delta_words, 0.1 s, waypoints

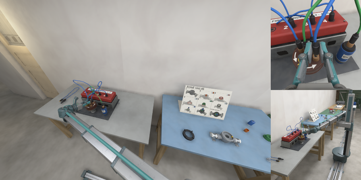R -497 689 658, 41 35 84, 90 0 -44, 17. Base. Camera 901, 0 63 78, 100 0 0

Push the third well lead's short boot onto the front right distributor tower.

R left 1 down 6 away 5 tipaway 1 close 17 B500500500
